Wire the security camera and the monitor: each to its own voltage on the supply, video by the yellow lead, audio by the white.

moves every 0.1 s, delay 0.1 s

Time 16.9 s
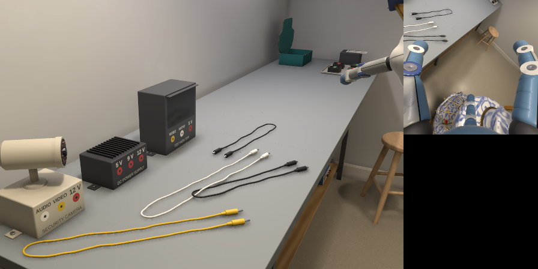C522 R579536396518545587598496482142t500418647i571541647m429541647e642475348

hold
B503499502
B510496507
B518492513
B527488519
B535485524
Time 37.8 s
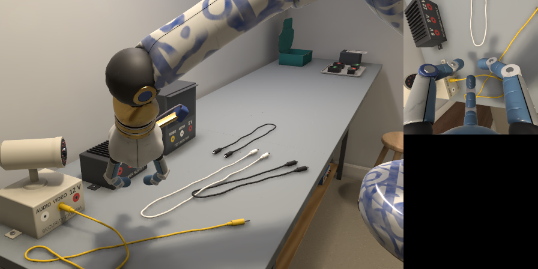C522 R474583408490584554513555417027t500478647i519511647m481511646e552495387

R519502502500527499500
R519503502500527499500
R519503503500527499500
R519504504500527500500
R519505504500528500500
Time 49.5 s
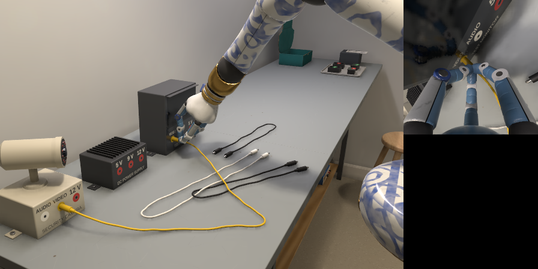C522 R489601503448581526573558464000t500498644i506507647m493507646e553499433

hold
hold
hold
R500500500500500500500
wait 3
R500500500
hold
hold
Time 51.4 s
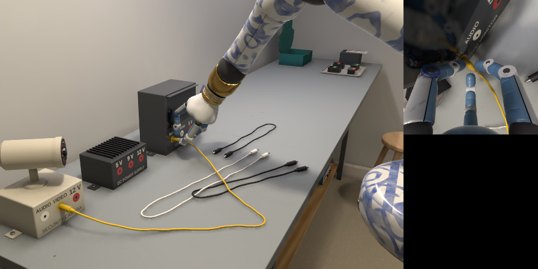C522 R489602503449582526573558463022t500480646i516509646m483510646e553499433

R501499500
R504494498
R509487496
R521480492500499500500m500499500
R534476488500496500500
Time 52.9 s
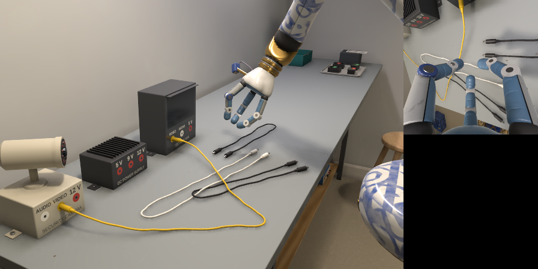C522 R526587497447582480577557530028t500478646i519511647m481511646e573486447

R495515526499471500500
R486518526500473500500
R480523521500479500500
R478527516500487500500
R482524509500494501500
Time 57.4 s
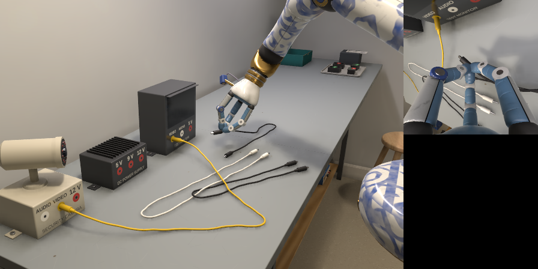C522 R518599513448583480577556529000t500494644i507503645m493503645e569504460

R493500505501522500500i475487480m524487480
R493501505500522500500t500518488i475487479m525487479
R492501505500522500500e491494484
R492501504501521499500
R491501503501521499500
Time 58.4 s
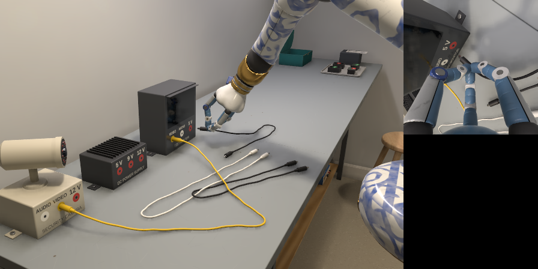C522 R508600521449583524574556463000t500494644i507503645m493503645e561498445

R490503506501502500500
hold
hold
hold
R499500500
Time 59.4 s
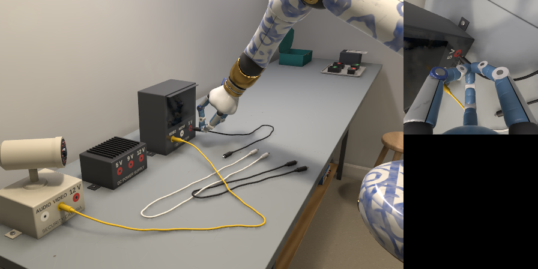C522 R504602523449581528571558461000t500494644i507503645m493503645e559501445

R500502500502503503500
R498501501501501502500
R497500502
R497500502
R497500502
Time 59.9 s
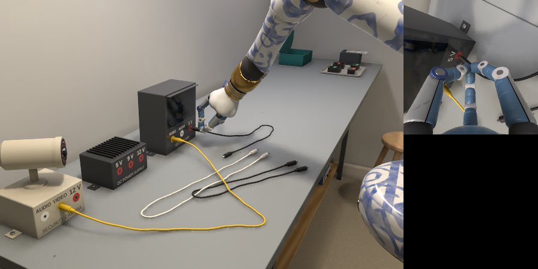C522 R503602523446579531568562460000t500494644i507503645m493503645e559501446

R496499502
R495499502
R494499502
R493499503t500517489
hold
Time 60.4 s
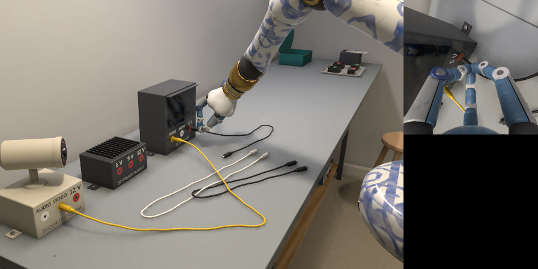C522 R502602524447579531568561460000t500495644i507504645m493504645e559502446

hold
hold
R494498501i474485479
R492497501
R491497502
R490498503m525484479
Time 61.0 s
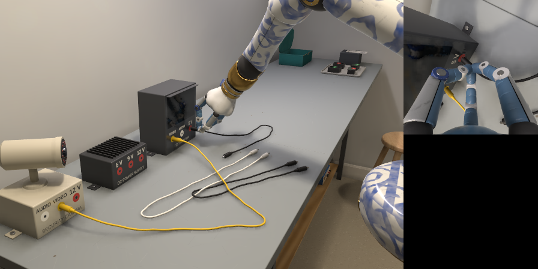C522 R501602524447579530568561460000t500496643i507505645m493505645e558502446

R490499504
R491499503
hold
hold
hold
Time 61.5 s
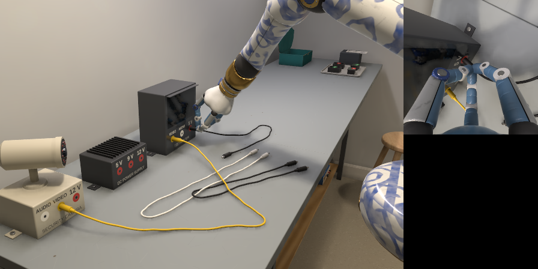C522 R500601525447579530569561460000t500498643i507507646m493507645e558503446

R499501501500500500500
hold
hold
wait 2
R500500500500500500500
hold
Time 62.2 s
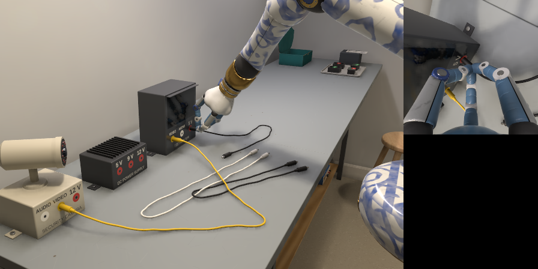C522 R500602525448580530569560460000t500497643i507505646m493505645e558503446

hold
hold
R500500500
hold
hold
hold
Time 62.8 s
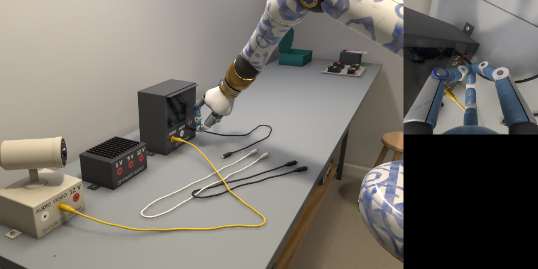C522 R500602525448580530569560460000t500496643i506504645m493504645e558503446

hold
Rt500510492i480488484m520488484
Rt500497499i496497495m505497495
Rt500485503i510505501m491505501
Rt500484504i512507502m488507502
Rt500487503i512508503m487508503
Rm493504502
Rt500498500i503502500
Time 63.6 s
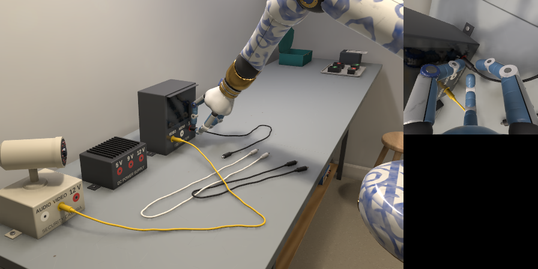C522 R500602525448580530569560460025t500479647i517510647m482510647e558503446

R500499500
R503493498
R508486496
R516479492500495500500
R523476488500487500500
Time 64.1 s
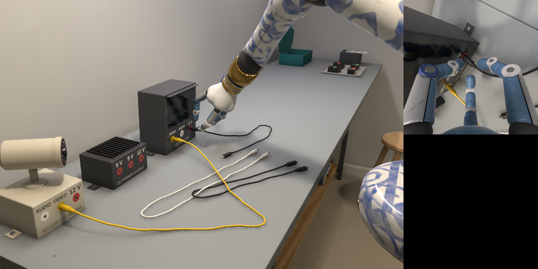C522 R502599524448580530569560460027t500478647i519511646m481511647e559500445

R524479488499480499500
R519486490499474499500
R517492492499471499500
R517495492499471498500
R517498491499471498500
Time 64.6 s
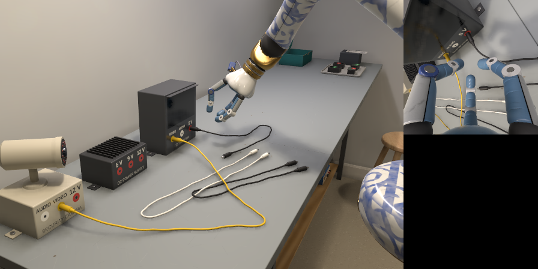C522 R514589517441580505580559494027t500478647i519511646m481511647e568492449

R517501490499470499500
R515504490499471499500
R514508490499471499500
R511512490500470499500
R509515490500471499500
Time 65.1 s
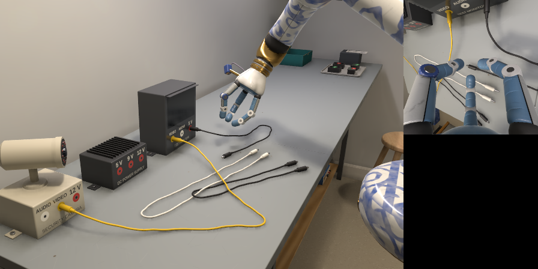C522 R522591511449582474573557537027t500478647i519511646m481511647e572498458

R506520490500475499500
R503524490500481499500
R501523491500489499500
R499518493500496500500
R498510496
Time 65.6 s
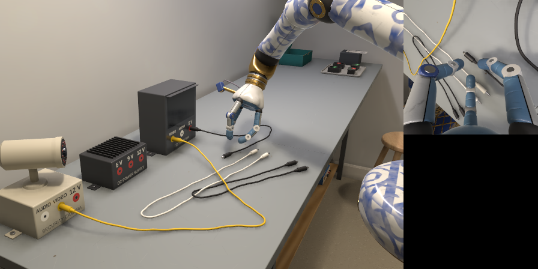C522 R525603505462583458556556561027t500478647i519511646m481511647e570510464

hold
R500500500500500500500
hold
R500501500t500502500i499499500m502499500
R499506498t500505500i496498500m505497500
R498512496t500505500
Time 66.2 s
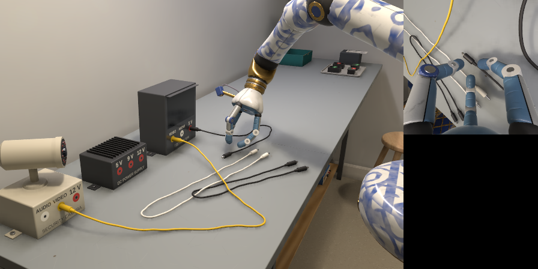C522 R525604504462583458556556561027t500479647i519511646m481511647e569511464

R498514496t500505500i496498500m505497499
R498511496t500505500i496497500m506497499
R498507497t500505500i496497500
R498505498t500505500i496497500m504498500
R499503499t500505500i496498500m504498500
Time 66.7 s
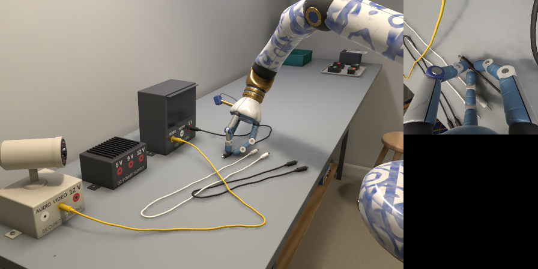C522 R523610502462583458556556561012t500487647i514508647m489507646e568514464

Rt500505500i496498500m504498500
Rt500500499i496498500m499500500
Ri495498500m499500500
Rt500504498i497499498m504498498
Rt500509497i494497496m509495496
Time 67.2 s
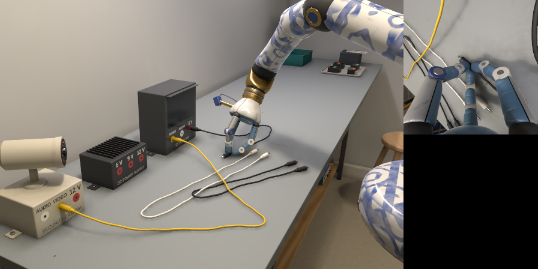C522 R523611502462583458556556561005t500488647i508504647m490505647e568514464

Ri494497496
hold
R500498500
R499493500
R499487500i494497497m507497496
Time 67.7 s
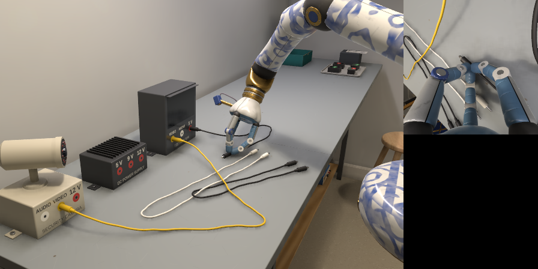C522 R523610502462583458556556561000t500493646i507504646m493503646e568514464

R500483500t500506497i493496496m508496496
R501485500t500507496i492496495m509495494
R500488499t500508496i491495495m510495494
R500493500i490494493m511494493
R500497500t500509495i489494493m512494492
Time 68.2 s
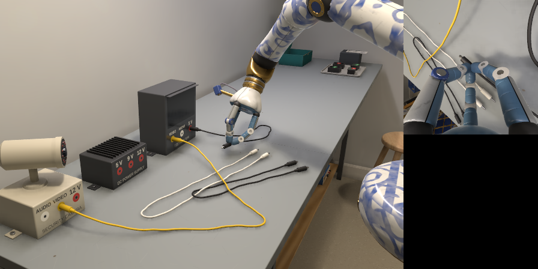C522 R523603502462583458556556561000t500493646i507504646m493503646e569509462

Rt500510494i488493492m513493491
Rt500511494i487493492m514493491
Ri486492491m515492490
Rt500512493i485492490m516491489
R498498498t500513493i484491489m517491489
R495494494t500513492i483491488m518490487
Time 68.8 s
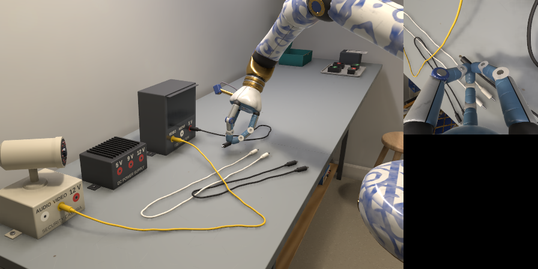C522 R523602502462583458556556561000t500494646i507504646m493503646e569509462

R489489486500503500500t500514491i482490487m519490486
R482487475500508500500
R477488467500513500500
R476491466500519500500
R478494468500523500500t500516490i479488484m522488483
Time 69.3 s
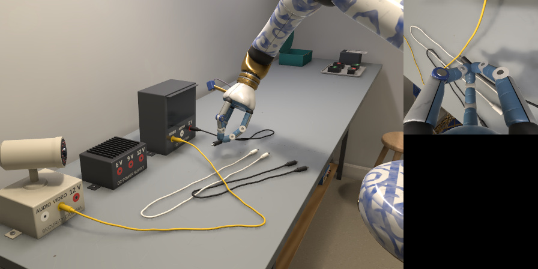C522 R515597492457583463562556554000t500494645i507504645m493503646e566499453

R480496470500524500500t500517489i478487483m523487482e496475465
R480497471500523500500t500518488i477487481m524487480
R480498471500524499500t500519488i476487481m525486480
R479499471500524499500t500519487i475486480m526486479
R478500471501524500500t500520487i475486479m526485478
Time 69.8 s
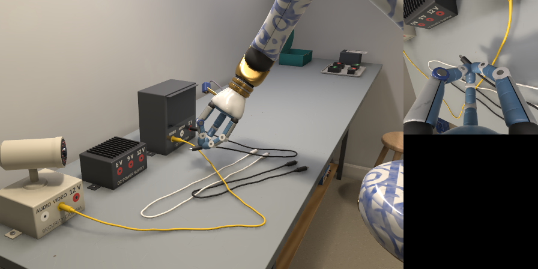C522 R503595475446583485580556521000t500495645i507504645m493503646e564486435

R478501473501524500500
R477501473500524500500
R475502473500524500500
R472503473501524500500
R468505473501522500500
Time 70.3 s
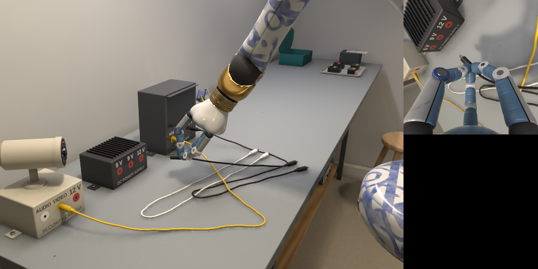C522 R490596461445583511581556482000t500495645i507504645m493503646e563482419

R462507474501517500500
R460507479500511500500
R464506489500506500500
R471505497t500518488i476486481m525486480
R479504501i476486480
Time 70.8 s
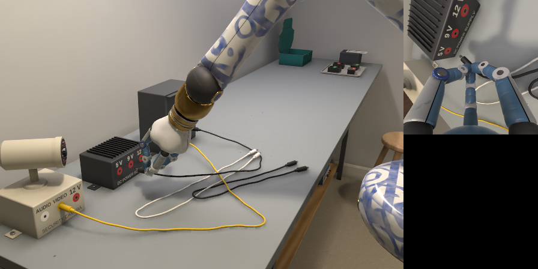C522 R471600449451583527573555460000t500495645i507504645m493503646e557489423

R488502504
R495500503t500516489i478488483m523487482
R499500501t500513492i482490487m519489486
hold
hold
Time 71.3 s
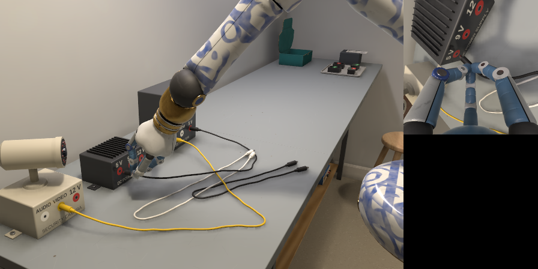C522 R465602450451583527573556460000t500495645i507504645m493504646e555493426

hold
Rt500498501i500500501m501500500
Rt500504498i493496496m508496496
Rt500510494i485491490m515491490
Rt500512493i484491489m516491489
